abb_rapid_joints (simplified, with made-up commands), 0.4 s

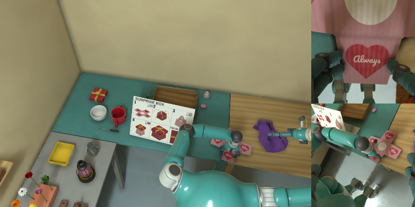R joints 42 107 42 107 -43 92 -60, 345 -268 498, 39 56 -73, 48 -80 -36, 126, tips 0 -75 146, 12 74 147, -12 74 147. L joints 104 19 -77 86 -101 87 -10, 437 -99 27, 1 1 -100, -15 -99 -1, 66, tips 0 45 145, 12 -39 147, -12 -36 147. Torso joints 403. Base. Camera -477 182 1647, 60 14 -79, 21 -98 -1
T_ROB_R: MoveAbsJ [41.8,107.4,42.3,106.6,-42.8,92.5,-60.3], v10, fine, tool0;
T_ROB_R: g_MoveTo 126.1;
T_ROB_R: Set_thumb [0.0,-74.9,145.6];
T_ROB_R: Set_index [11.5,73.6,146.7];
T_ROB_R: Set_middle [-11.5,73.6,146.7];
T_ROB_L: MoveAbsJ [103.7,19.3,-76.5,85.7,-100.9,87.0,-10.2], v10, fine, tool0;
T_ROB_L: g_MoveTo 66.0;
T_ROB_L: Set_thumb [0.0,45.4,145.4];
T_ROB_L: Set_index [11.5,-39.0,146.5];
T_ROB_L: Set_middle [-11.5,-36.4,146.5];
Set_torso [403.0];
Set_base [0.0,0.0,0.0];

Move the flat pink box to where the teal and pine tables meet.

T_ROB_L: MoveAbsJ [103.3,19.2,-76.9,85.6,-101.5,86.5,-10.1], v10, fine, tool0;
T_ROB_L: g_MoveTo 51.0;
T_ROB_L: Set_thumb [0.0,36.6,144.8];
T_ROB_L: Set_index [11.5,-31.2,145.5];
T_ROB_L: Set_middle [-11.5,-28.8,145.5];
